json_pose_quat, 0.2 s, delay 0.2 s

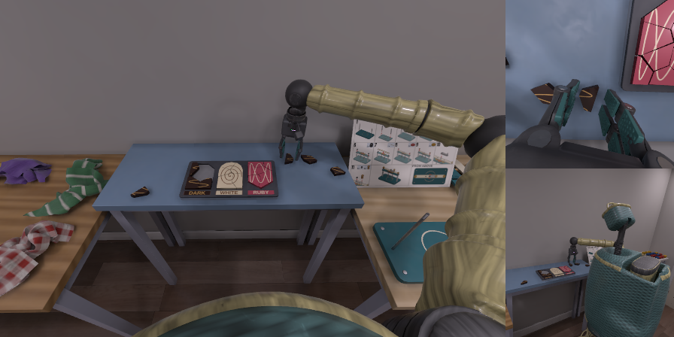R 695 -337 54, 0 0 -100, 50 86 0, 46. Head -16 44. Camera 129 -24 568, 69 -20 -69, -28 -96 0
{"arm": {"position": [0.695, -0.337, 0.054], "rotation": [0.002, -0.261, -0.965, -0.002], "gripper": 0.046}, "head": [-0.281, 0.763]}

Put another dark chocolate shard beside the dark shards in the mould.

{"arm": {"position": [0.695, -0.340, 0.050], "rotation": [0.002, -0.250, -0.968, -0.002]}}
